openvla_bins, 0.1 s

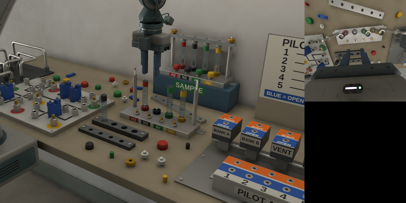R -5 -95 1051, -2 91 41, 83 24 -50, 31. Base. Camera 1369, 3 -92 -40

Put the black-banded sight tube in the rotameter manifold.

110 130 125 128 128 128 74 128 128 128
